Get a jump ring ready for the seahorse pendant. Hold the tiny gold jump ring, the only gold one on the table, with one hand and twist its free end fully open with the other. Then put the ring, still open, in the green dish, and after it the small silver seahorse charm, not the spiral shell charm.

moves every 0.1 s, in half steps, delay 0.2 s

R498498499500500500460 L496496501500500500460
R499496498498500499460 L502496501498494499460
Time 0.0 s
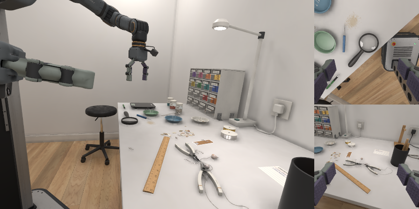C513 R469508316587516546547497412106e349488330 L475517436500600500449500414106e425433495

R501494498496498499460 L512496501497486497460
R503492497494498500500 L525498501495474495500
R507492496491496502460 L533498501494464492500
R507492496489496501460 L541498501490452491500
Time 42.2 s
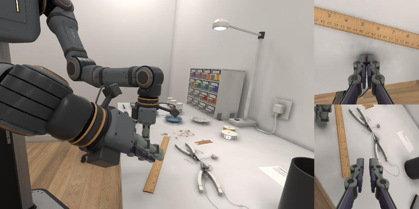C513 R498546323562557554579451462010e389491321 L491566366499600500507500400000e423508408

R486480492516490494500
R489486495510494494500
hold
hold
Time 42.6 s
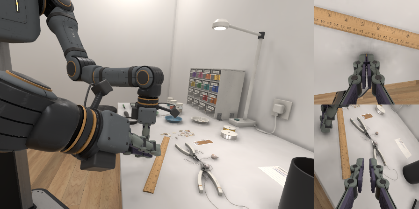C513 R496543322561549563579451462010e391488317 L491566366499600500507500400000e423508408

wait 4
R498496501
hold
hold
hold
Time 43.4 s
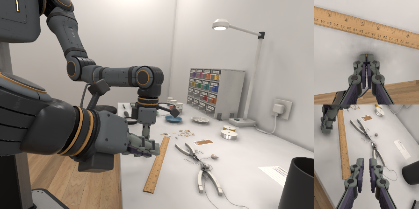C513 R496543322561548564578450462010e390488316 L491566366499600500507500400000e423508408

L498504501500500500510
L498502501
hold
L498500501
L498502501499500502492
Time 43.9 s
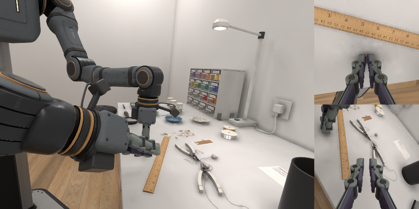C513 R496543322561547564578450462010e391487316 L491566366499600500507500400011e423508408

hold
hold
hold
L498500499500500500497
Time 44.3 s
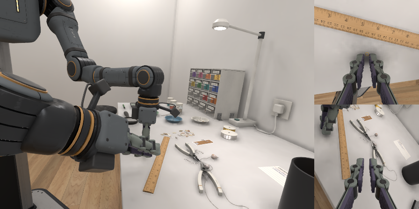C513 R496543322561548564578450462010e391488316 L491566366498600500507500400008e423508408

hold
hold
L498500501500500500508
hold
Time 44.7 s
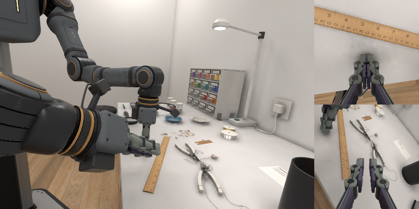C513 R496543322561548564578450462010e391488316 L491566365498600500507500400000e423508408

hold
L498496501500500500514
L498492499
L501492498
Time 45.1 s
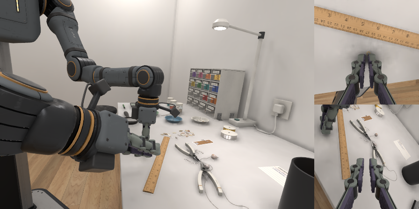C513 R496543322561548564578450462010e391488316 L491566366498600500507500400007e423508408

L503494497
L502496499
R495496503 L502496501
hold
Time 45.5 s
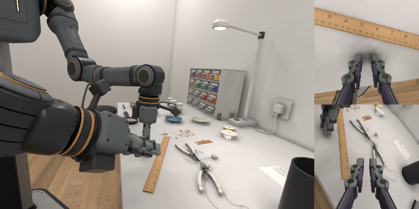C513 R496543321561548564578451462010e390488316 L492565365498600500507500400016e423507408

L500498500
hold
hold
hold
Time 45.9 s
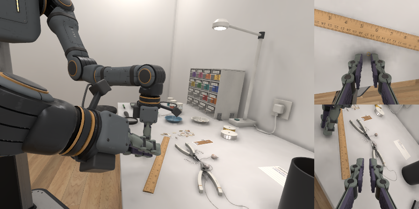C513 R496543322561548564578450462010e391487316 L492565365498600500507500400016e424507408

L498496499500510500500
L500498500500520500500
L501498498500528500500
L501498498500528500500
L501498498501526498500
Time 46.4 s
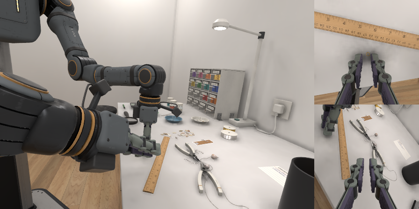C513 R496543322561548564578450462010e391487316 L492565365498600500501500400016e424507408

L500500500501522498500
L500502500500514500500
L498504499
L498504499
